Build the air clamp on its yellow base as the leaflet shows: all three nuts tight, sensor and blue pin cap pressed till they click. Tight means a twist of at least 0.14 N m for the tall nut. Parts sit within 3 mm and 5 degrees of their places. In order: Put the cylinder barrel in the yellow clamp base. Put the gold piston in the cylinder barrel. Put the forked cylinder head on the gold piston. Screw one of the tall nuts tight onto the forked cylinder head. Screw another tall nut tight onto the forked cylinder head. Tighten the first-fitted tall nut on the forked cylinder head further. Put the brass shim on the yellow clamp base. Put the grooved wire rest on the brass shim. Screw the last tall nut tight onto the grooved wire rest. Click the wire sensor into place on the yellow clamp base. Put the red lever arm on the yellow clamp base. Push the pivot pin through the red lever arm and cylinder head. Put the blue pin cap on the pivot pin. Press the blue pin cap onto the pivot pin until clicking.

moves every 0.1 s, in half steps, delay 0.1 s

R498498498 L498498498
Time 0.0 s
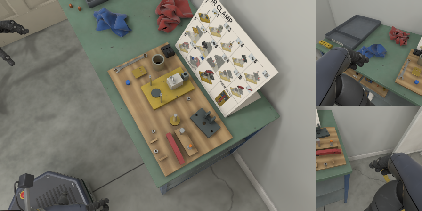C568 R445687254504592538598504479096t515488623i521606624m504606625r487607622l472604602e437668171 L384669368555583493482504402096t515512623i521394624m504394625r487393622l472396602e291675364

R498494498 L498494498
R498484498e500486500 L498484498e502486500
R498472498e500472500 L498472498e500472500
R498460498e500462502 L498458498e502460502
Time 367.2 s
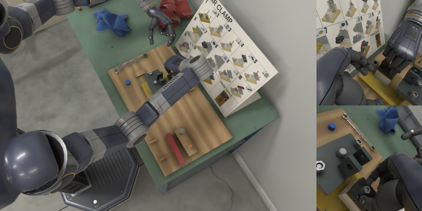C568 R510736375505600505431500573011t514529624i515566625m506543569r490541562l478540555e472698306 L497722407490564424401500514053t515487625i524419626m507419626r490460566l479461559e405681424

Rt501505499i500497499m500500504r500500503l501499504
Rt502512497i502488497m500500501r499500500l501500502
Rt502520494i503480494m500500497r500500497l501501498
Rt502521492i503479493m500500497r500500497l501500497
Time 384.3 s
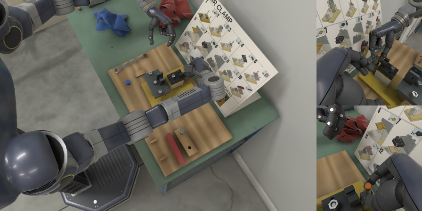C568 R524739382449583522535496594000t515535624i516556625m507545564r489543557l478542552e476694307 L497722407490564424401500514053t515487625i524419626m507419626r490460566l479461559e405681424

R498514498m499500500r500500499
R498512498m500500499
R499516496t502516494i503485494
R499520496t501520492i503482492
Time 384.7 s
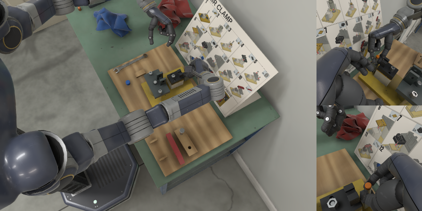C568 R524741382449583522535497594000t516536624i516555625m506545564r489543557l478542552e477694307 L497722407490564424401500514053t515487625i524419626m507419626r490460566l479461559e405681424

Rt501523491i504479490l501500499
Rt501526489i505476488r500501499
Rt501529487i505474487
Rt502532484i506472484
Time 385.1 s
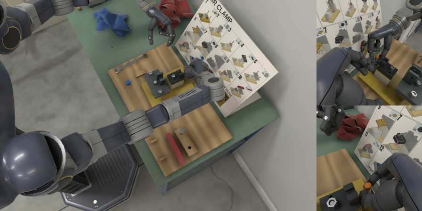C568 R524741382449583522535496594000t518536624i516554625m506545563r490543556l478542551e478693307 L497722406490564424401500514053t515487625i524419626m507419626r490460566l479461559e405681424

Rm500500499
R499516494t500532484i505473485
R501514492i505475487
R501508492
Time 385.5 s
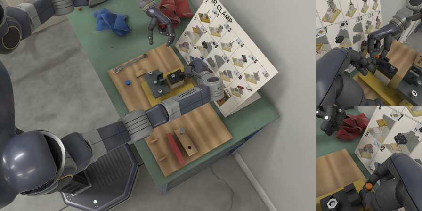C568 R524742383449583522535496594000t519538623i517550623m506545563r490543556l478542551e477693307 L496722407490564424401500514053t515487625i524419626m507419626r490460566l479461559e405681424

R501500492
R501494492
R503488494498500500500
Rt500527486i505476486
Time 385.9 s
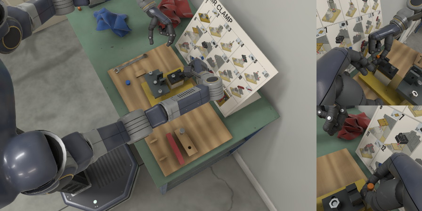C568 R523742383449583521534497594000t518542622i517548623m506545562r490543556l478542551e476694307 L497722407490564424401500514053t515487625i524419626m507419626r490460566l479461559e405681424

R511486495
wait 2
Rt500514494i502487494
Rt501500500i500499500
Rt500499500i499501500
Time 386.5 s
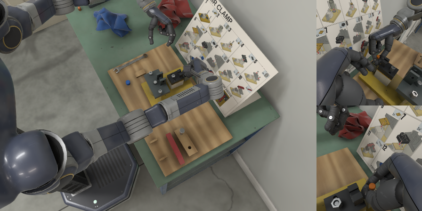C568 R522741382449583520534498594000t517543622i518548623m506545562r490543556l478542551e476694307 L497722407490564424401500514053t515487625i524419626m507419626r490460566l479461559e405681424

Rt500498499i499502499
Rt499498499i499502499
Rt499493500i499509500m500500502r500499502l500499501
Rt497490501i498512500m500499507r501496504l500498505
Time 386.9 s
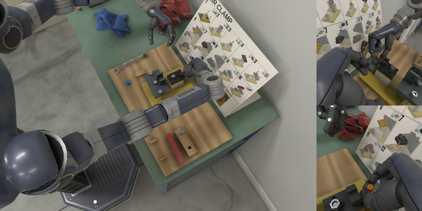C568 R523740382449583521534498594000t518538623i517553624m506545562r490543556l478542551e476694307 L497722407490564424401500514053t515487625i524419626m507419626r490460566l479461559e405681424

Rt497489502i498514501m500499505r500499505l500499504
Ri498508501m500499507r500499503l501498504
Ri499502501m500500505r500501505l501499504
Rt499496501m500500505l501499504
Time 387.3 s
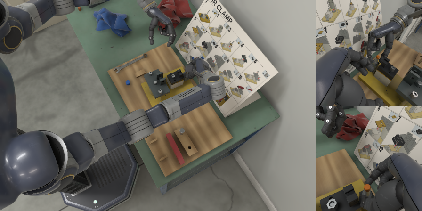C568 R524740382449584521535497594011t515529624i515566625m506544568r490541560l478540555e477694307 L497722407489564424401500514053t515487625i524419626m507419626r490460566l479461559e405681424

Rt500496501m500500502
R497498494m500500502r500500502
R499498494t501496501l500500501
R501498492500500502500t501495501r500499501
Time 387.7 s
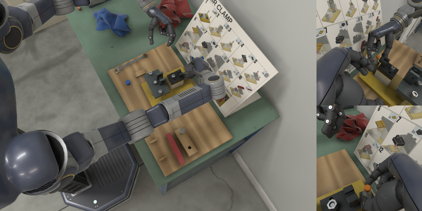C568 R524740382449584521535497594011t514528624i515566625m507543573r490541564l479539559e477694307 L497722407490564424401500514053t515487625i524419626m507419626r490460566l479461559e405681424

R503496492499498506500r500499501
R501496494497498508500t502496500
hold
hold
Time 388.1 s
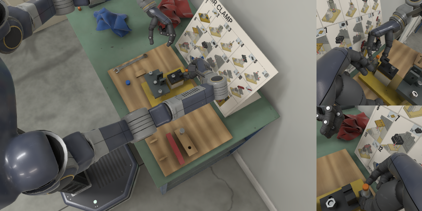C568 R525739382446582520534500594013t514526624i515566625m507543574r490540566l479539559e480691308 L497722407490564424401500514053t515487625i524419626m507419626r490460566l479461559e405681424

Rt502497501
Rt502497501
R497498496t501503501i500495500
Rt501505500
R495498495t501505500i501495500
Rt501506500i501495500
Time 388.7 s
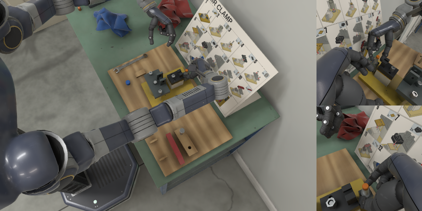C568 R525739381446582519534500594009t514529625i515562625m507543574r490540566l479539559e480691308 L497722407490564424401500514053t515487625i524419626m507419626r490460566l479461559e404681424

Rt500505500i500495500
Rt500505500i499500500
Rt500505500i500501500
Rt500503500
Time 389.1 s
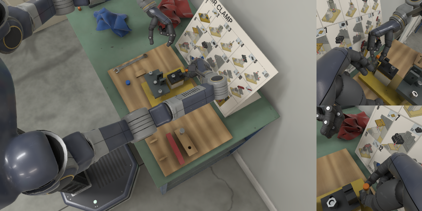C568 R525739381446582519534500594002t515535625i515560626m507543574r490540566l479539559e479691308 L497722407490564424401500514053t515487625i524419626m507419626r490460566l479461559e405681424

Rt501509497i502487496m500500499r500500499l500500499
Rt502519492i504476491m500500497r500500497l501500497
Rt503526488i506469486
Rm500500497r500500497
Rt503526488m500500497r500500497l501500497
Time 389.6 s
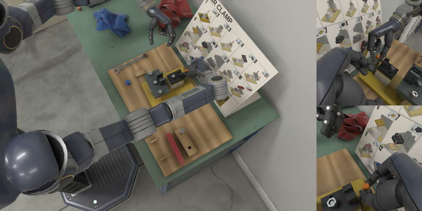C568 R525739381446582519534500594000t515537624i516558625m507544572r490540564l479539557e479691307 L497722407490564424401500514053t515487625i524419626m507419626r490460566l479461559e405681424

Rm500500497
Rm500500497r500500497
Rm500500497r500500497l500500498
hold
R499496496m500500497r499501498l500501498
R499494496
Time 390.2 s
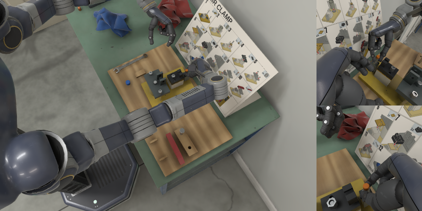C568 R525739381446582519534500594000t515537624i516558626m507544567r491540559l479539553e479691308 L497722407490564424401500514053t515487625i524419626m507419626r490460566l479461559e405681424

R499492496
Rm500501498r500501499l500501499
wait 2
Rt502514495i503485494
Rt501500500i500499500m500499501r500499501l500499501
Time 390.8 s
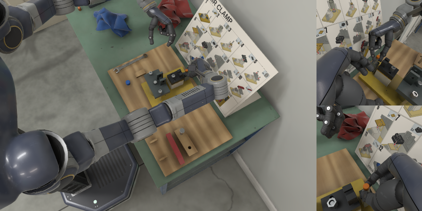C568 R525739381446582519534500594000t515537624i516558626m507545563r490541557l479541551e479691307 L497722407490564424401500514053t515487625i524419626m507419626r490460566l479461559e404681424

Rt500498500i500501500
Rt500497500i499502500
Rt500497499i499503499
Rt500494500i499506499m500500502r500500502l501500501
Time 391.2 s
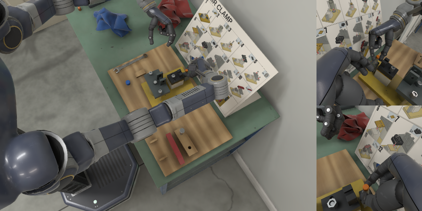C568 R525738381446582519534500594003t515534624i515560626m507544564r490540558l478540552e479691308 L497722407490564424401500514053t515487625i524419626m507419626r490460566l479461559e404681424

Ri499506499m500500505r500500503l500500502
Ri500504500m500500504r500499504l500500504
Ri500501500m500498504
R496498497m499499504r500500502
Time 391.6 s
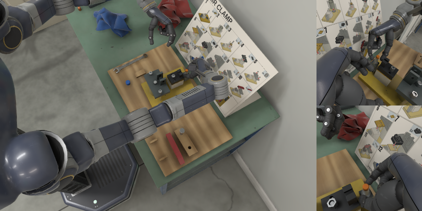C568 R525739381446582519534500594011t515529624i515566625m507544568r490540561l478540555e479691308 L497722407490564424401500514053t515487625i524419626m507419626r490460566l479461559e405681424

Rr500500502l500500502
Rr500500502
Rm500500502r500500502l500500502
Rm500501502r500500502
Rt501499500r500501502l501499502
R503492494 L500496488t500495500i500505500m500506500
